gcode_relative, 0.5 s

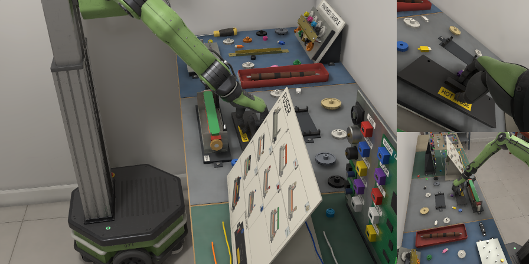R 450 -545 32, 0 0 -100, 100 -3 0, 28, tips 15 25 125, 24 68 125, 6 68 125, -10 40 66. Base. Camera 176 -1815 843, 8 84 -53, 99 -13 -6

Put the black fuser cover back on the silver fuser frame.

G91 G1 X-0.7 Y2.4 Z1.0 A0.4 B-0.3 C0.5 S4.7
M100 (thumb) -0.1 11.9 0.0
M100 (index) 0.0 -10.8 0.0
M100 (middle) 0.0 -12.6 -0.1
